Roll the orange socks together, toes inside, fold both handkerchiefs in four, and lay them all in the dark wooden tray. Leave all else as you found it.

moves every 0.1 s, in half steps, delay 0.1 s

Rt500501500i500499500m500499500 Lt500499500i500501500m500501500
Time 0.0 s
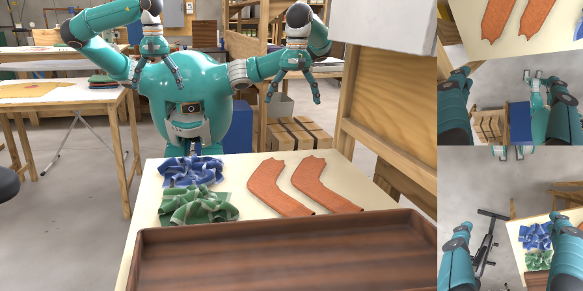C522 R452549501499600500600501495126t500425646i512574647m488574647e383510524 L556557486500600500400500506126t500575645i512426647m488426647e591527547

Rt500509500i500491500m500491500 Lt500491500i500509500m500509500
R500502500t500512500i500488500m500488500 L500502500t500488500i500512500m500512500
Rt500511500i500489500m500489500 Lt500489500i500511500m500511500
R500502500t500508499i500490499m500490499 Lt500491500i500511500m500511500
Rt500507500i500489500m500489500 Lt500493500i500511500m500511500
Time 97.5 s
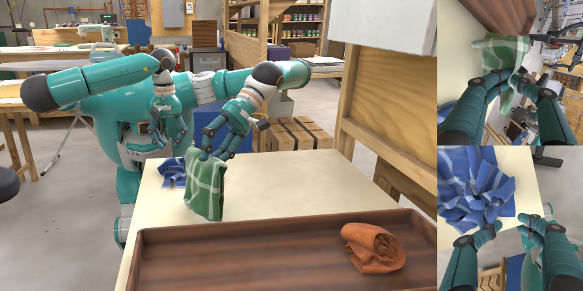C522 R463585466500600500402500521025t500478645i512521647m488520646e395540435 L494565400445557439461418458000t500509645i512496647m488495647e561541501

L496486494492480510500e504488516
L498496498496492504500
hold
L502500500
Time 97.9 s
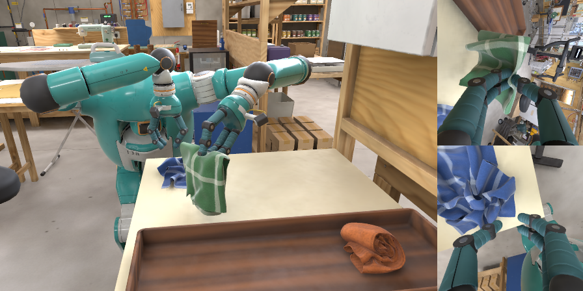C522 R463585466500600500402500521025t500478645i512521647m488520646e395540435 L493563400447554434466416458000t500509645i512496647m488495647e562539503

hold
hold
hold
hold
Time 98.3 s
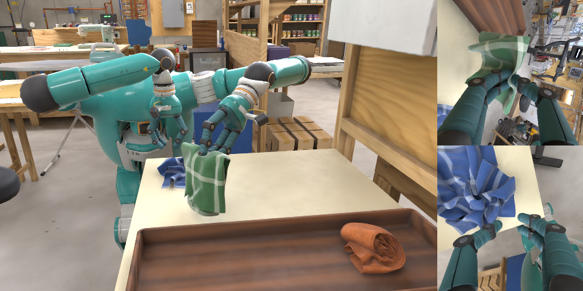C522 R463585466500600500402500521025t500478645i512521647m488520646e395540435 L493563400447554435466416458000t500509645i512496647m488495647e562539503

hold
hold
hold
hold
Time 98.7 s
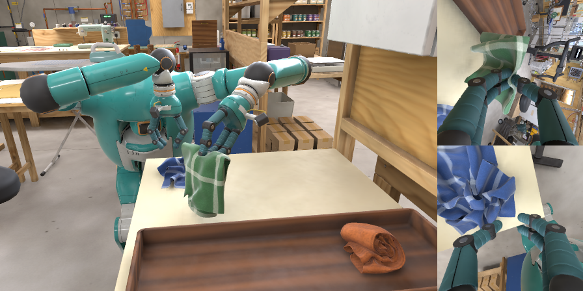C522 R463585466500600500402500521025t500478645i512521647m488520646e395540435 L493563400447554435466416458000t500509645i512496647m488495647e562539503

hold
hold
hold
hold
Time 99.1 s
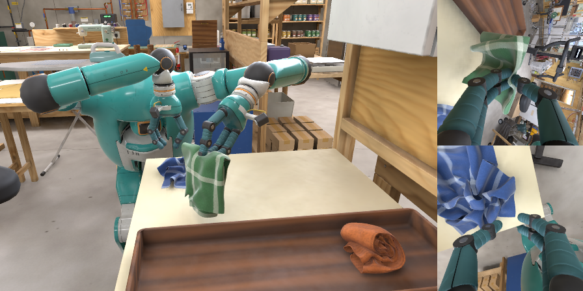C522 R463585466500600500402500521025t500478645i512521647m488520646e395540435 L493563400447554435466416458000t500509645i512496647m488495647e562539503

hold
hold
hold
hold
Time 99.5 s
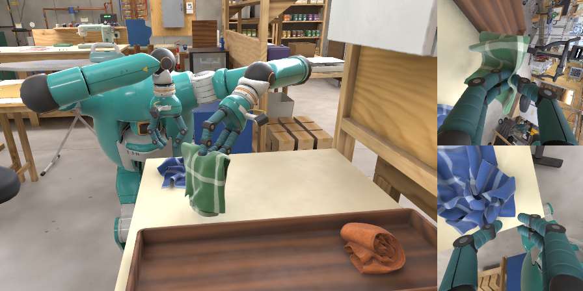C522 R463585466500600500402500521025t500478645i512521647m488520646e395540435 L493563400447554435466416458000t500509645i512496647m488495647e562539503

hold
L498494482500492500500
L497488462502480500500
L491478434504468498500
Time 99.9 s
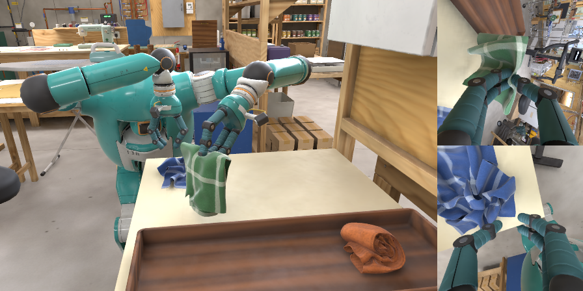C522 R463585466500600500402500521025t500478645i512521647m488520646e395540435 L493562394454555430470417454000t500509645i512496647m488495647e560538500

L490472412504458496500
L490470402504452496500e438472413
L490474396504448498500e424468411
L490486394502448498500
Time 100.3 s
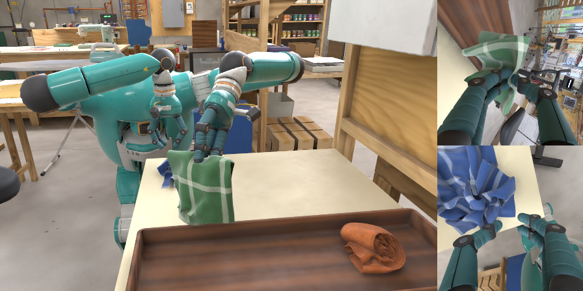C522 R463585466500600500402500521025t500478645i512521647m488520646e395540435 L492556375478558422484419444000t500509645i512496647m488495647e547533482

L490500394500448498500
L490510396498450500500
L492518400498456500500
L495532420498470498500
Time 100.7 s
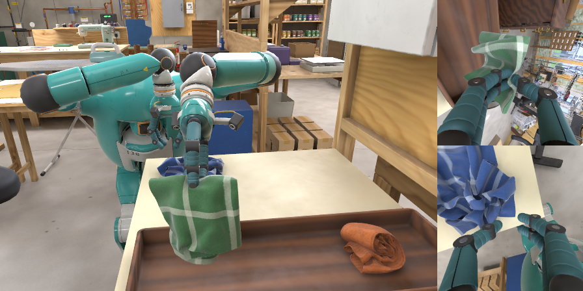C522 R463585466500600500402500521025t500478645i512521647m488520646e395540435 L490559351508558419506419442000t500509645i512496647m488495647e525533464

L499544444500484498500
L502550474502494500500
L502546502504498502500
L497540528510500502500e516498506
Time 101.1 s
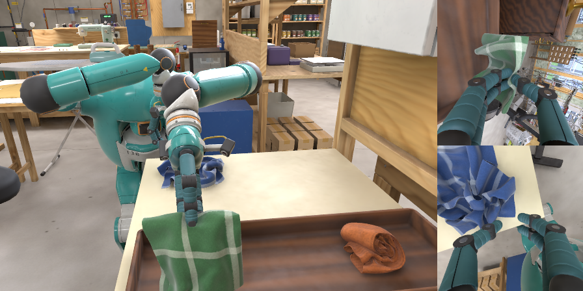C522 R463585466500600500402500521025t500478645i512521647m488520646e395540435 L490568347512560421509420441000t500509645i512496647m488495647e518538459

L495536544518500502500e518492508
L495538552528500505500
L495544550534500505500
L495548544536500505500
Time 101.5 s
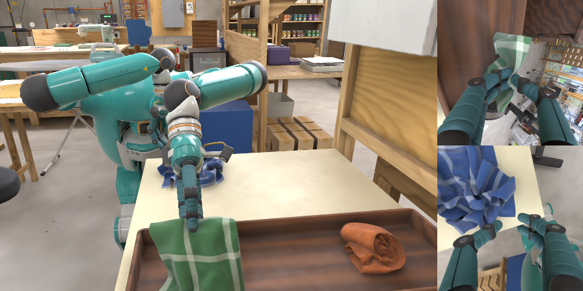C522 R463585466500600500402500521025t500478645i512521647m488520646e395540435 L489578358510576436511435425000t500509645i512496647m488495647e521537460

L495546536534500507500
L498536526528500505500
L498524516520500502500
L500512508
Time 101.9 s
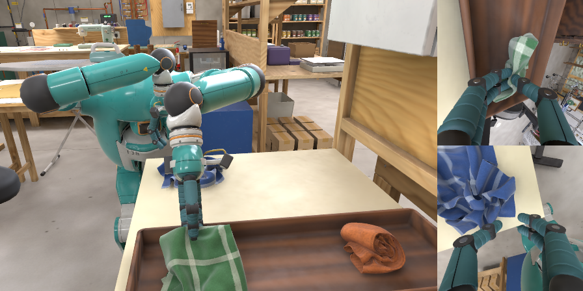C522 R463585466500600500402500521025t500478645i512521647m488520646e395540435 L488585364508586450513450415000t500509645i512496647m488495647e519539459

L500504502
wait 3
Lt500490495i500507496m500507496
Lt500499498i500498498m500498498
Lt500509500i500487500m500488500
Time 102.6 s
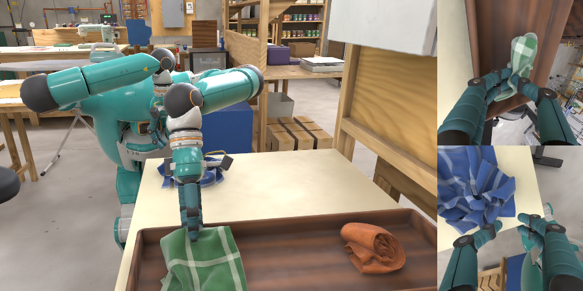C522 R463585466500600500402500521025t500478645i512521647m488520646e395540435 L488585364508587450513450414000t500509645i512495646m488493646e518539459

Lt500513500i500484500m500485500
Lt500513501i500484501m500486501
Lt500507501i500491501
Lm500497500
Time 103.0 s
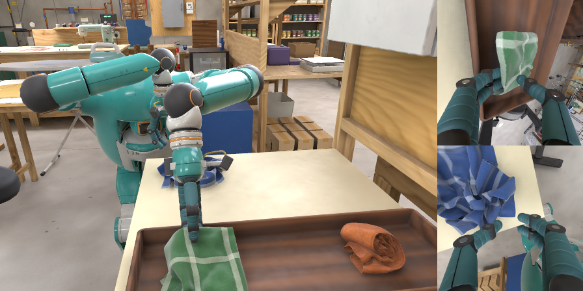C522 R463585466500600500402500521025t500478645i512521647m488520646e395540435 L488585364508587450513450414025t500522645i512480646m488480647e518539459

Li500499500
L500496502
L500490504502500500500
L498474512
L498456522
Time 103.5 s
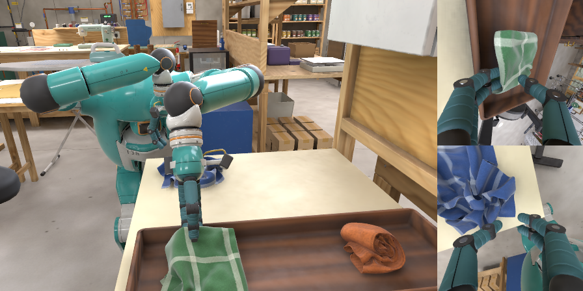C522 R463585466500600500402500521025t500478645i512521647m488520646e395540435 L488582365508587451513451414026t500522646i512479647m488479646e519538459

L499444536504504500500
L501442552506510498500
L505460570510522496500
L508482590512536492500
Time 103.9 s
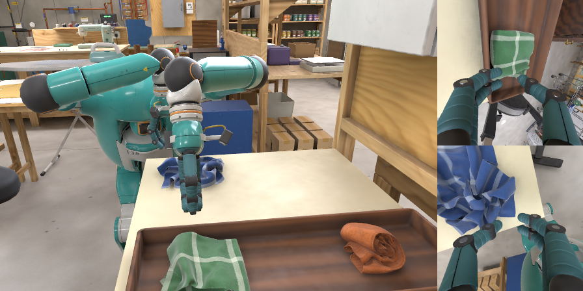C522 R463585466500600500402500521025t500478645i512521647m488520646e395540435 L488572374506588453508453412026t500522646i512479646m488479646e526532465

L512500602516544490500
L514506606518548490500e567494555
L514508608518550490500e561492557
L514508610518552490500
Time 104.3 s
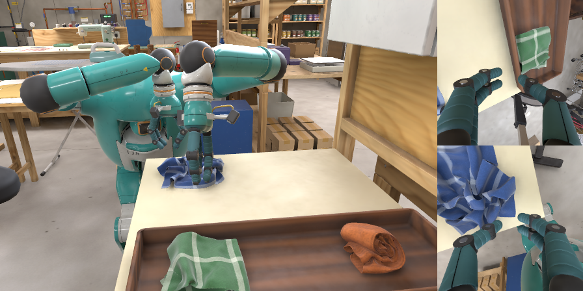C522 R463585466500600500402500521025t500478645i512521647m488520646e395540435 L491572399498593464470465411026t500522646i512479646m488479646e540530476

L514508610518552490500
L514510608518550490500
L514508608518550490500
L514508608518552490500
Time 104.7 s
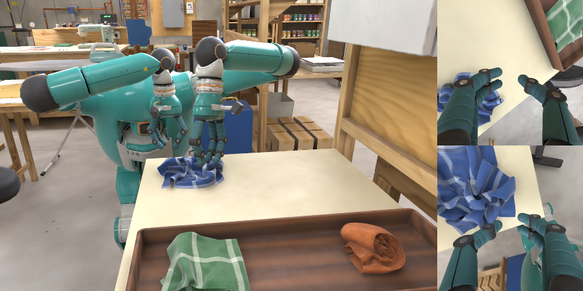C522 R463585466500600500402500521025t500478645i512521647m488520646e395540435 L494573420494597475441476423026t500522646i512479646m488479646e551531488

L512508606518552490500e529498549
L512508606518550488500e527496548
L512508608516550488500e523498546
L512508608516550490500e521500546
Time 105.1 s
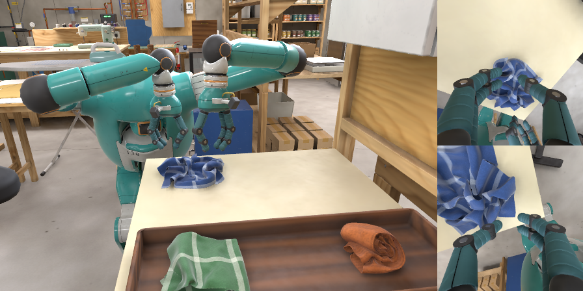C522 R463585466500600500402500521025t500478645i512521647m488520646e395540435 L497575446496599490412492453026t500522646i512479646m488479646e557530498

L510518602516544492500
L506534592514534494500
L501542572510522496500
L497538546
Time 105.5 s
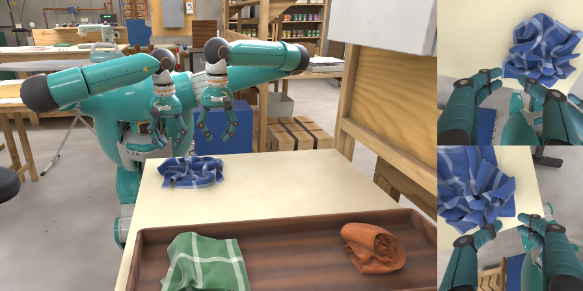C522 R463585466500600500402500521025t500478645i512521647m488520646e395540435 L499580465500600499403499476026t500522646i512479646m488479646e561532507

L498528524502502500500
L500514510
hold
hold
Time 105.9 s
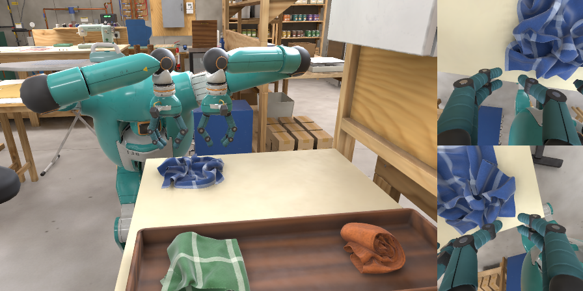C522 R463585466500600500402500521025t500478645i512521647m488520646e395540435 L498585469500600500402500478026t500522646i512479646m488479646e562533509

R498512500 L500510498
R498524500 L500522498
R496538498 L500536496
R496546498 L500544496
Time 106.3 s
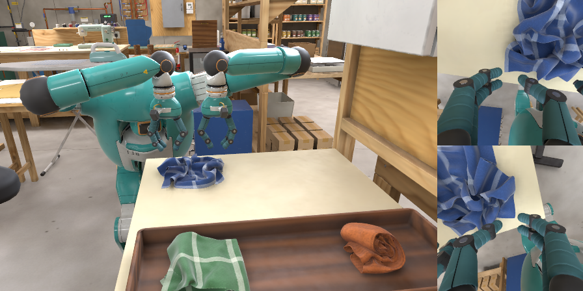C522 R462588466500600500402500520025t500478645i512521647m488520646e395543434 L499588469500600500402500478026t500522646i512479646m488479646e562534508

R496544498 L500542498
R498536498 L500534500
R500524500 L500522500
R500514500 L500512500
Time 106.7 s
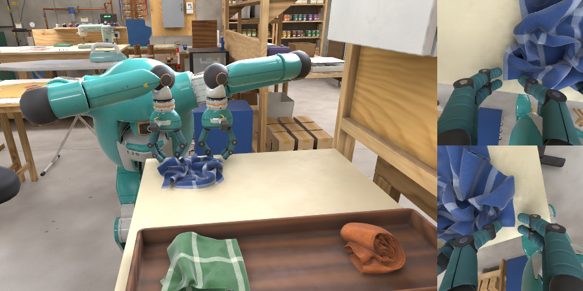C522 R462597466500600500402500521025t500478645i512521647m488520646e394548433 L499597469500600500402500478026t500522646i512479646m488479646e563537507

L502506500
hold
Lt500501500
hold
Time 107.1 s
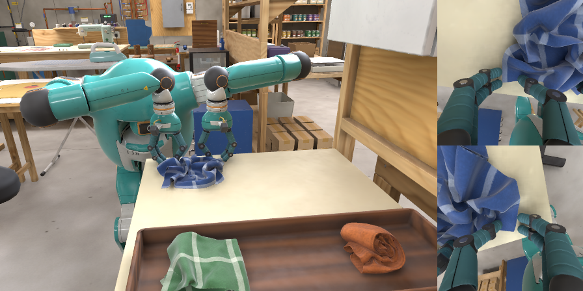C522 R462597466500600500402500521025t500478645i512520647m488520646e394548433 L498597469499600500402499478026t500522645i512479646m488479646e563537508

Rt500504500i500496500m500496500 Lt500496500i500504500m500504500
Ri500495500
Rt500504500m500496500 Li500504500m500504500
Rt500504500i500495500m500495500 Lt500496500i500504500m500505500
Rt500504500i500495500 Lt500496500i500504500
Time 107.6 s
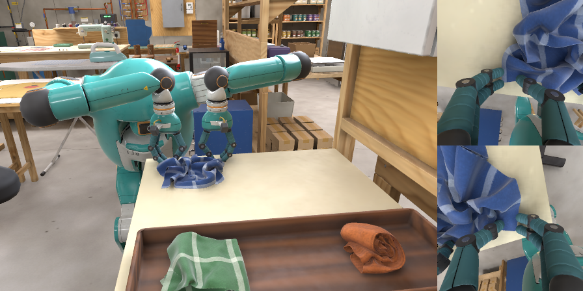C522 R462597466500600500402500521017t500482645i512517646m488516646e394548433 L499597468499600500402499478018t500518645i512483646m488483646e563537508

Rt500504500i500495500m500496500 Li500504500m500504500
Rt500504500i500495500m500495500 Lt500496500i500504500m500505500
Rt500504500i500495500 Li500504500
Rt500504500i500495500m500495500 Lt500497500i500504500m500504500
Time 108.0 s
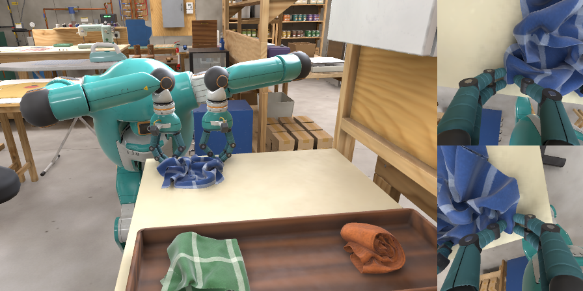C522 R462597466500600500402500521007t500487645i512512646m488511646e394548433 L499597469500600500402500478009t500513645i512487646m488488646e563537508

Rt500504500i500495500m500495500 Lt500497501i500504500m500505500
Rt500504500i500495500m500495500 Lt500497501i500504500
Rt500504500i500495500m500495500 Lt500497501i500504500m500505500
Rt500504500i500495500m500495500 Lt500496500i500505500m500505500
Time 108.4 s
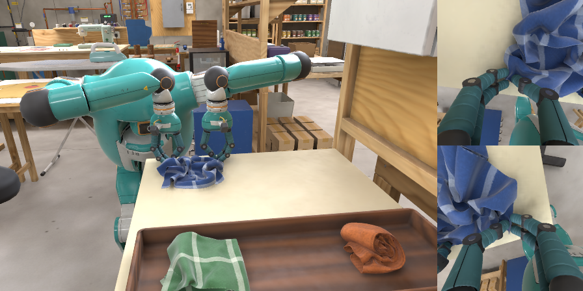C522 R462597466500600500402500521000t500492645i512507647m488506647e394548433 L498597468500600500402499478000t500509645i512491646m488493647e563537508

Rt500504500i500495500m500495500 Lt500496500i500505500m500505500
Rt500505500i500495500m500494500 Lt500496500i500505500m500505500
Rt500503499i500497499m500497499 Lt500501500i500505500m500505500
Rt500509496i500493497m500492497 Lt500501500i500505500
Rt500514493i500488494m500488494 Lt500496498i500503498m500504498
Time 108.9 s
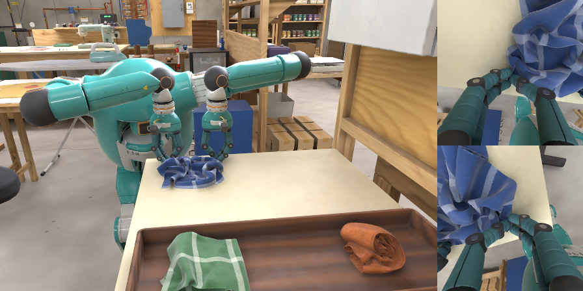C522 R462597466500600500402500521000t500492646i512505648m488505648e394548433 L499597469500600500402500478000t500509646i512496647m488496647e563537508

Rt500515493i500487494m500487494 Lt500490496i500506496m500507496
L498506500t500485494i500509495m500510495
R500504500 L500504500m500511495
R500494500e500486502 L502494500
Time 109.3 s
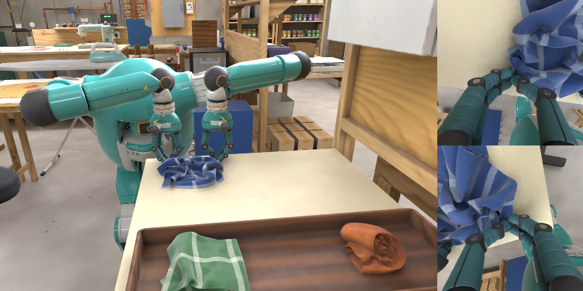C522 R462597466500600500402500521000t500493646i512504647m488505647e394548433 L498597468500600500402500478000t500507645i512496647m488496647e563537508

R500480500 L502480500t500487494
R500458500 L500458500e496480506
R500446500 L500446500
R500450500 L500452500
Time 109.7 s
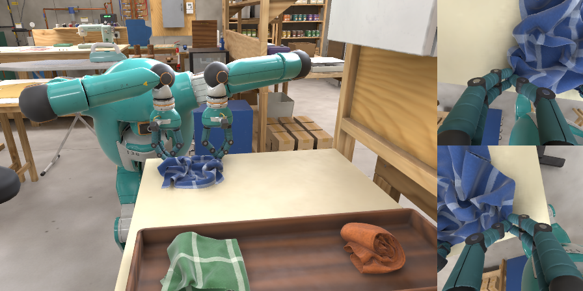C522 R462591466500600500402500520000t500493646i512504647m488505647e394542434 L499591468500600500402500478000t500507645i512496647m488496647e562534509

R500466500 L500468500
R500484500 L500482500
hold
hold
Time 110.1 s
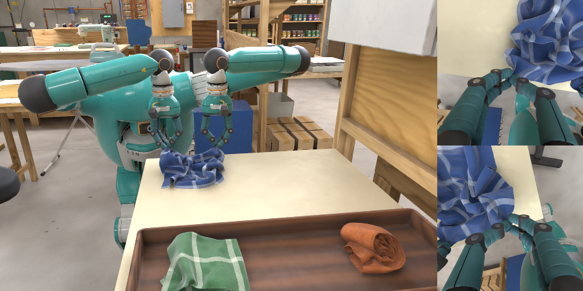C522 R462585466500600500402500521000t500493646i512504647m488505647e394540435 L499585469500600500402500478000t500507645i512496647m488496647e562533509

hold
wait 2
R500484494496500498500t500519490i500485492m500484492 L508486496496500500500t500483490i500514493m500515492
R498466490492500496500t500520489i500484492m500483492 L516466492490498502500t500481490
R496440484486500492500 L528442489484496506500i500515493m500516492
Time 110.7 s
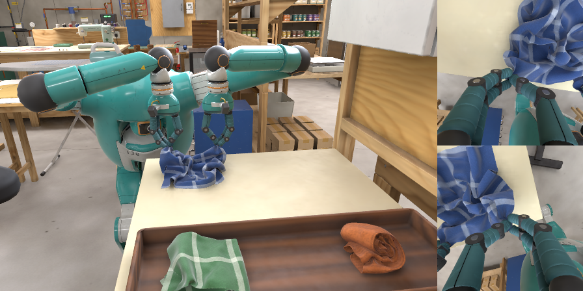C522 R462582465501600497402502521000t500493646i512504647m488505647e394538435 L500581468499600497403499477000t500506645i512496647m488496647e562532511

R494422476480500490500t500520489i500484492e478442512 L538422485478496508500
R493410472476500488500e468418521 L544410483476494508500
R495406472476502488500e466418525 L542408481474494506500
R497406470478504488500e474434526 L540408479476490508500
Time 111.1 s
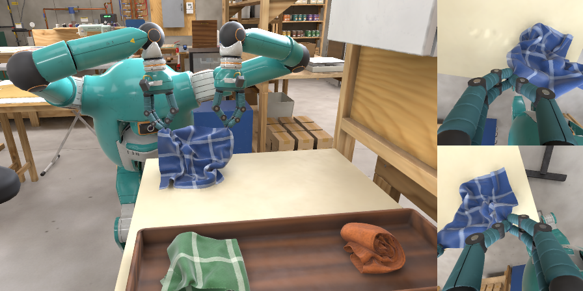C522 R460561458511597479403515520000t500493646i512504647m488504647e388523439 L510560463494597477404487474000t500506645i512496647m488496647e564532523

R501406466478508486500 L538408473476486510500
R505408464478512484500 L537408469478482512500
R507408464480514484500 L535410467478480512500
R505416464482514486500 L531418467478480512500
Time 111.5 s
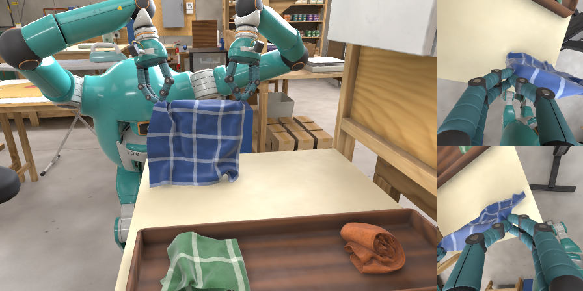C522 R462540450519591464408530525000t500493646i512504647m488504647e384513444 L518540456489591460410474465000t500506645i512496647m488496647e564531525

R505432464482512488500 L529432467482482512500
R505476464490510490500e490490506 L521474466490488508500
R507518462500506494500 L515518464498494504500
R507550454506506496500 L511550456504498502500
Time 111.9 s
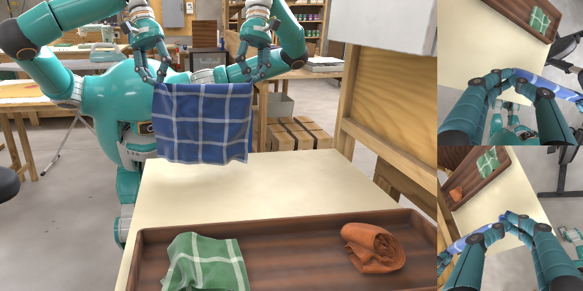C522 R463538442523588458412537529000t500493646i512504647m488504647e382511445 L522537448487588454415467460000t500506645i512496647m488496647e564531524

R507566446508506498500 L509566446506500500500
R507570436508506498500 L507568436506502500500e498502478
R507568426506508500500 L509566426506502498500
R507566420506508500500 L509562420504500496500
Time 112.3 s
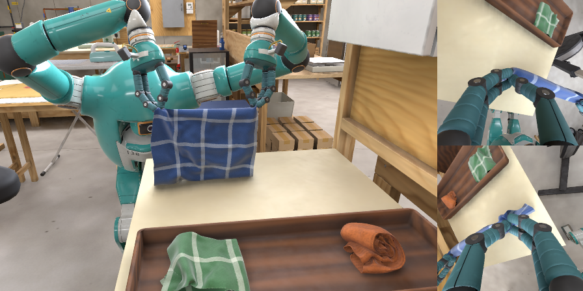C522 R464551429521590462413535535000t500493646i512504647m488504647e381521439 L523550436487590458414469459000t500506645i512496647m488496647e564531518

R510564416506508500500 L509566418504500496500
R508564416504510500500e504534486 L509564418504500496500
R507558422504508500500 L509560424
R507544442502506500500 L507544442500500498500
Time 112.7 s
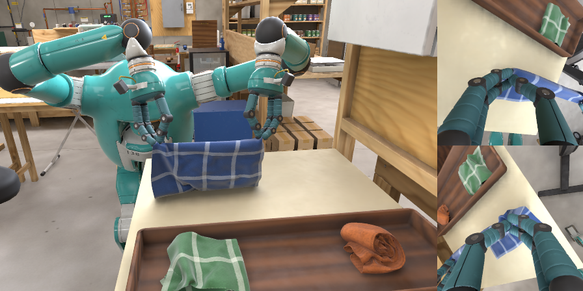C522 R466564412519592465416533542000t500493646i512504647m488504647e382529436 L525564418489592461413472458000t500506645i512496647m488496647e561534506

R505530462502504500500 L507528462500500498500
R502514482 L504512482500500498500
hold
L500500500
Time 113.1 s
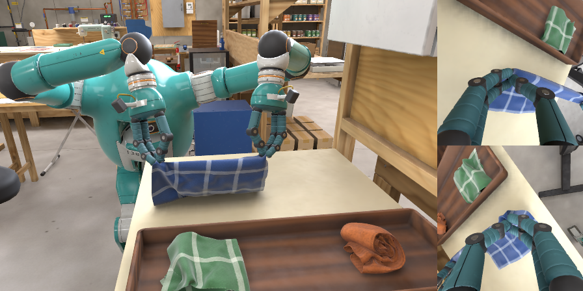C522 R467568407518592465416533544000t500493646i512504647m488504647e383532435 L526568413490592462413473458000t500506645i512496647m488496647e560535502

hold
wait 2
R500500498 L500500502
R500508490504500498500 L500502506502494500500
R502518482508498498500 L498508512506490500500
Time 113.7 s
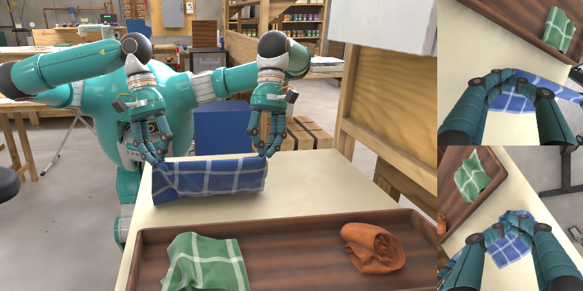C522 R467569406519592466417533544000t500493646i512504647m488504647e383533435 L526568414491592462414474457000t500506645i512496647m488496647e560535502

R500526490516494500500 L493514528514490498500
R496528510522492504500 L489520548522492496500e498490502
R489532536524492510500 L483526564526502494500
R485532558522490514500 L481532574526512494500
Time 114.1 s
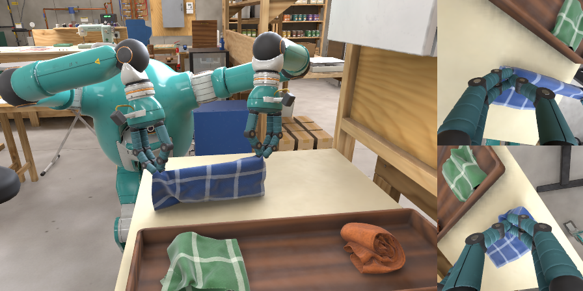C522 R466575408517597481413524544000t500493646i512504647m488504647e385537434 L523572423495597475415482450000t500506645i512496647m488496647e560533503

R485540564520488518500 L483544572526516494500
R485546560518488518500 L483552566526518494500
R487550550516488516500 L485556556522518494500
R489550544514488514500 L487556548520518494500
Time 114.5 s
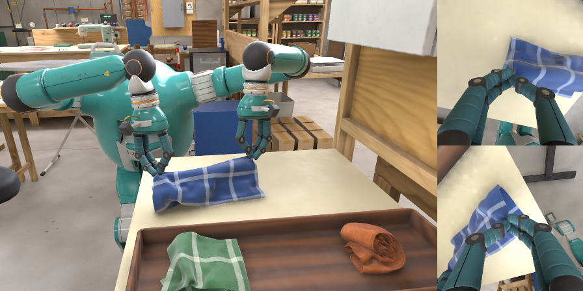C522 R463583420507600493408509539000t500493646i512503647m488504647e386541433 L520581436497600491410493458000t500506645i512496647m488497647e561535505

R493544532510492510500e506516498 L491552536514514494500
R496540522506494508500 L494548524510508496500
R496532512 L498536514504504498500
R498522504 L500524508
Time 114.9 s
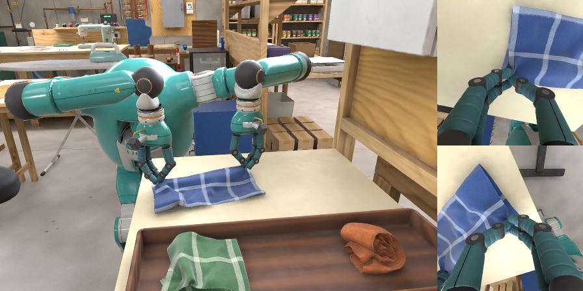C522 R462592427500600500406500533000t500493646i512503647m488504647e387545432 L518592443500600500406500465000t500506645i512496647m488497647e562537504

R498510500
hold
hold
hold
